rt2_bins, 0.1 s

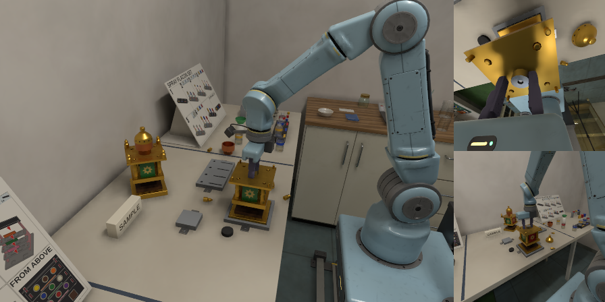R 448 -19 154, 0 1 -100, -10 -99 -1, 36. Base. Camera 347 725 590, 22 -86 -46, -96 -26 3

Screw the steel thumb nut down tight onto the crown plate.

0 128 127 128 128 128 134 127 128 128 128
